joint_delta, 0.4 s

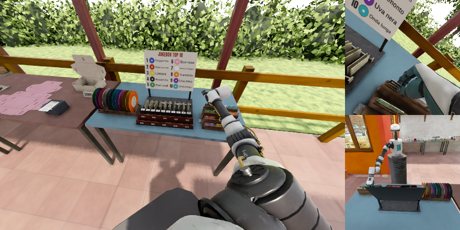R joints 27 47 66 26 -59 25, 506 -658 122, 6 -5 -100, 78 -63 8, 0, tips 15 39 125, 24 54 126, 7 54 126, -10 40 66, -21 39 60. Torso joints 355. Base. Head -32 43. Camera 77 -49 680, 60 -38 -70, -52 -85 1

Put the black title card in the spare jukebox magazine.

R499509513506487504500t501514495i499495498m499495497r500500497l501500497 B500500500
